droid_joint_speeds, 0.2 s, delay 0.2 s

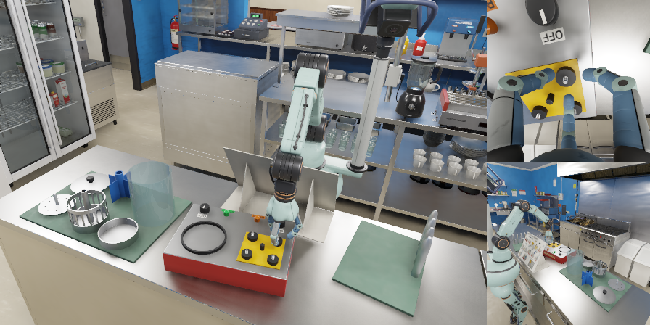R joints -6 29 97 -1 52 -51, 510 52 123, -2 -1 -100, 54 84 -2, 45, tips 0 -31 147, 27 15 147, -26 15 147. Torso joints 318. Base. Camera 1302 254 852, -80 -33 -50, -40 91 3

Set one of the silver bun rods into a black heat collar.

[-0.43, -0.15, 0.08, -0.02, 0.08, 0.44, 0.68, 0.000, 0.000, 0.000, 0.000, 0.000, 0.000, 0.000, 0.000, 0.000, 0.000, 0.000, 0.000, 0.00]
